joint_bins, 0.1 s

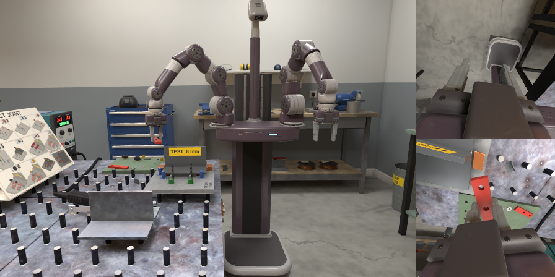R joints 63 11 27 102 -6 40 -82, 210 -515 212, -6 -4 -100, 41 -91 1, 28. L joints 15 -15 47 106 0 43 -17, 329 261 231, -1 0 -100, -3 -100 0, 65. Torso joints 687. Base. Camera 1570 -211 481, -98 -3 -19, -3 100 -2

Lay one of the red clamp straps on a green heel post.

114 125 128 131 129 129 148 43 128 128 128 128 128 128 128 176 128 128 128 128
